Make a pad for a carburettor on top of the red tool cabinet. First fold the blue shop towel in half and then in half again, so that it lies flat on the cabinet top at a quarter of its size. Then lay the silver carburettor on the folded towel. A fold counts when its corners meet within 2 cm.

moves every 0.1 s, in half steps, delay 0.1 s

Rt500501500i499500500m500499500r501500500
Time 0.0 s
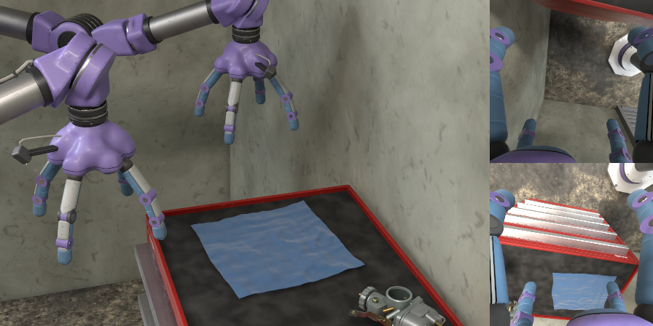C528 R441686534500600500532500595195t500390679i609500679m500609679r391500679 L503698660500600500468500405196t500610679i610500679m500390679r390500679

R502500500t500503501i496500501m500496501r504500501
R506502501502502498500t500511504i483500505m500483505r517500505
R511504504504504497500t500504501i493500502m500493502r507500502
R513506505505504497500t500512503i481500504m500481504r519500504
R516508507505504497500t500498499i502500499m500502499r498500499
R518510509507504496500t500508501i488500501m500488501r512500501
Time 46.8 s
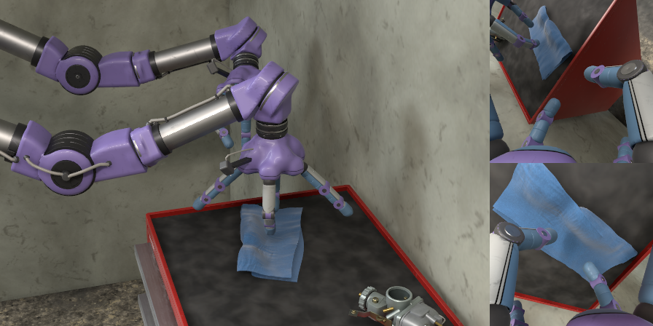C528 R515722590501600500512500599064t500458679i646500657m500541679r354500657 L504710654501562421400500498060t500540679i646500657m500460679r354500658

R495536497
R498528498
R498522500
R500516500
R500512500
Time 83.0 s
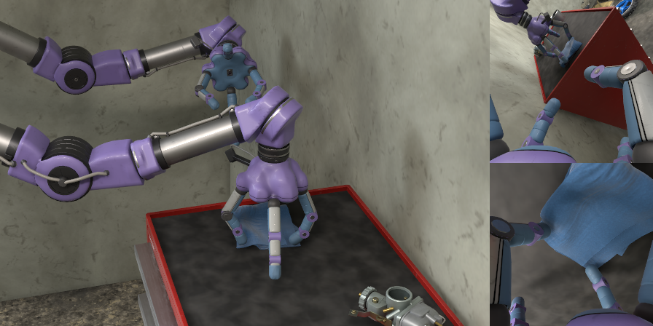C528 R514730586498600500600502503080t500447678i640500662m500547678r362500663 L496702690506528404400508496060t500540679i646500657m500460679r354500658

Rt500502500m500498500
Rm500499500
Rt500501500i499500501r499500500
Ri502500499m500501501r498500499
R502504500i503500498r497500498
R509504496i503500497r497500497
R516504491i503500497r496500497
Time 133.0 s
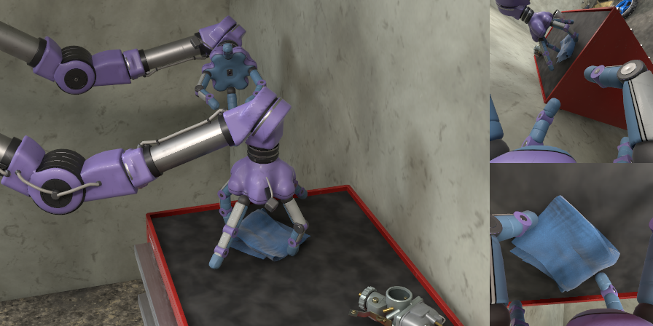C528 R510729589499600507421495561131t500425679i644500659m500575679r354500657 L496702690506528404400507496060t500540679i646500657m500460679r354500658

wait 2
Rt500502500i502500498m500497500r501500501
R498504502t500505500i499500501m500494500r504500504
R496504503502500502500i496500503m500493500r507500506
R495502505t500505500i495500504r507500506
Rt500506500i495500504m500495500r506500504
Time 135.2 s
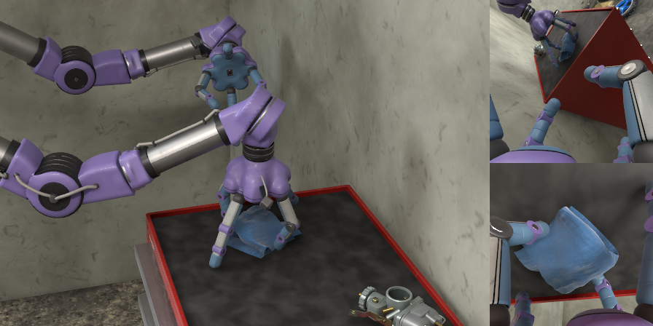C528 R508729591499600508421494561090t500444678i628500671m500554678r368500669 L496702690506528404400507496060t500540679i646500657m500460679r354500658

Ri508500495r492500493
Ri507500495r494500495
Ri505500496r495500496
R496504503t500501500i504500497m500501500r495500496
R493504505t500499500i506500496m500502500r495500496
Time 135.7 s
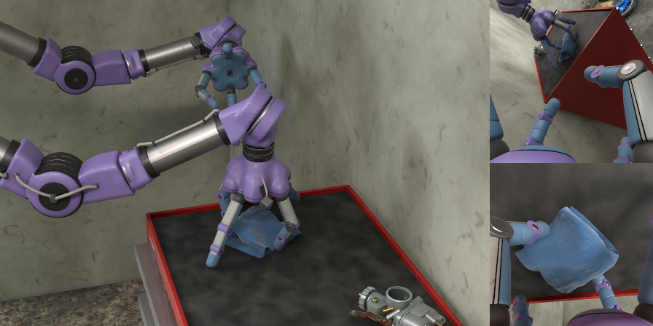C528 R508729591499600508421494561091t500444679i638500664m500554679r362500664 L496702690506528404400508496060t500540679i646500657m500460679r354500658

R493506507500500500500t500494500i506500495m500507500r495500495
R495506505t500498500i504500496m500503500r496500496
R495504505t500492500i503500497m500508500r496500496
R497502505503500504500t500495501i505500496m500503500
R497502505t500490501i503500497m500507500
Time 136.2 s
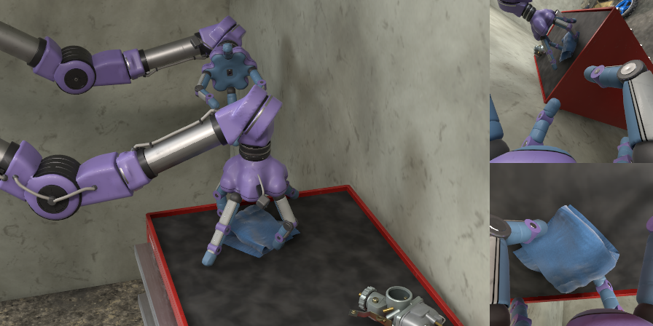C528 R506729592499600507421495561100t500440678i642500661m500559679r358500661 L496702690506528404400507496060t500540679i646500657m500460679r354500658

R498500502503500505500t500490501i504500496
Rt500490501i501500499
R500502500503500504500
Rr495500496
Rt500496500
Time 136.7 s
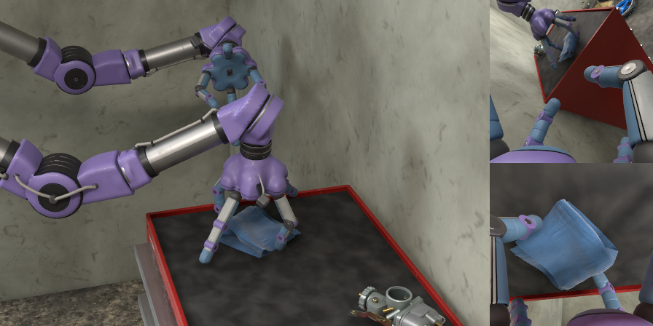C528 R506729592497600508421493561115t500432679i646500657m500566679r358500661 L495702690506528404400508496060t500540679i646500657m500460679r354500658

Rt500497500
R500502498505500505500r499500499
R501496496513498514500t500498500
R504490491520496520500t500499500
R506490491523496522500t500501501
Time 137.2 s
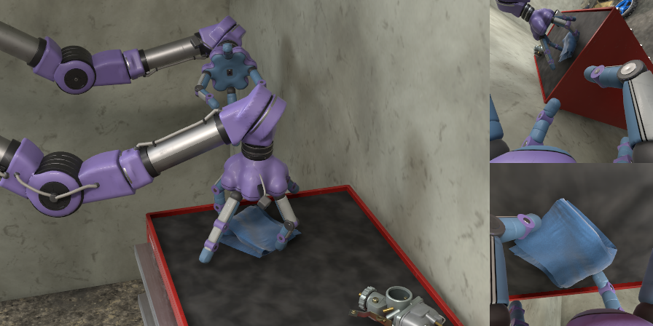C528 R506728592494599512421488560117t500430679i646500658m500566679r353500657 L495702690506528404400508496060t500540679i646500657m500460679r354500658

R504494491520496520500t500504501m500497500
R504498491518494517500t500504500
R504502491515492513500t500505500m500495500
R503504493512494510500t500505500
R503506493510494508500t500505500m500495500
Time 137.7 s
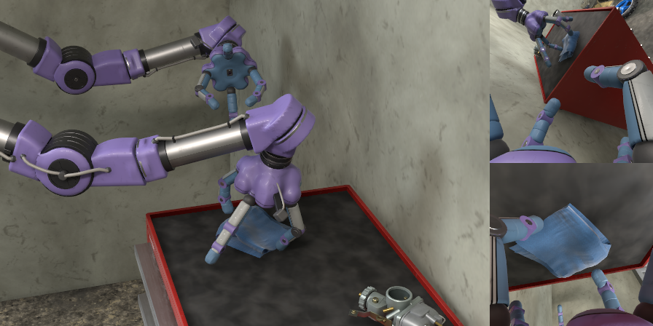C528 R507725590479594526421468553109t500434678i646500658m500563679r353500657 L496702690506528404400508496060t500540679i646500657m500460679r354500658

R503506493507494507500t500504500m500496500
R501506494507496505500t500504501m500495500
R501506496507496503500t500504501m500496500
R501508496505496503500t500504501m500495500
R501508496505496503500t500504500
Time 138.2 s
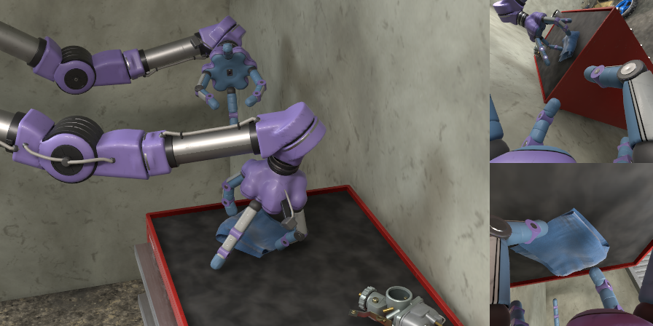C528 R508725588475592530420463547095t500442678i646500658m500557679r353500657 L495702690506528404400508496060t500540679i646500657m500460679r354500658

R500508498502494502500i498500502m500495499r503500502
R500510500496492499500t500503500i494500505m500493499r506500505
R498512502489492494500t500503500i493500506r508500506
R495514503483494487500t500502500i493500505m500495499r508500506
R491516506480496482500t500499501i505500496m500502501r495500496
